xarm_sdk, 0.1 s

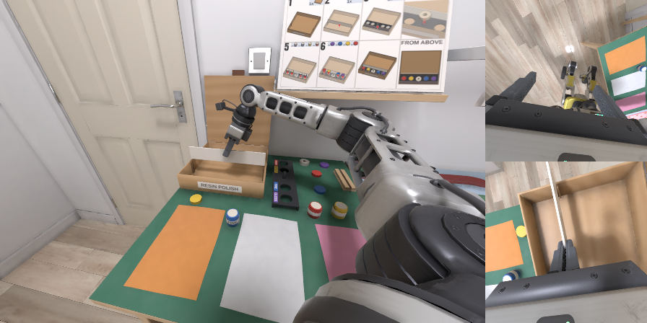R 526 -362 110, 33 26 -91, 61 -79 0, 3. L 329 234 379, 0 0 -100, 0 -100 0, 110. Base. Head -42 30. Camera 107 -61 369, 64 -58 -50, -67 -74 0
right.set_servo_cartesian([525.6, -362.1, 110.1, -179.9, -25.0, 37.6])
right.set_gripper_position(24)
left.set_servo_cartesian([329.1, 233.5, 378.6, 180.0, 0.0, 0.1])
left.set_gripper_position(850)
base.move(0.0, 0.0, 0.0)
head.move(-42.0, 30.0)

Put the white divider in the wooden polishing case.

right.set_servo_cartesian([526.3, -361.3, 104.3, -179.9, -25.0, 37.5])
right.set_gripper_position(0)
left.set_servo_cartesian([329.0, 233.6, 378.5, 180.0, 0.0, 0.1])
base.move(-0.1, 0.0, 0.0)
